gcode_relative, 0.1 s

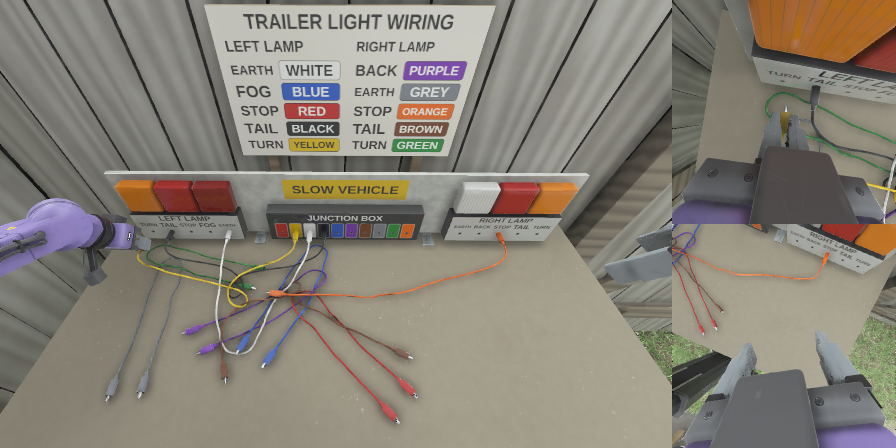R 375 -404 304, 31 20 -93, 55 -84 0, 80. L 580 475 73, 50 -2 -86, -2 -100 1, 12. Base. Head 0 46. Camera 130 1 621, 69 1 -72, 1 -100 0

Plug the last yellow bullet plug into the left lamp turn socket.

T2 G91 G1 X3.7 Y-0.3 Z-3.0 A0.0 B0.0 C0.0 S0.5
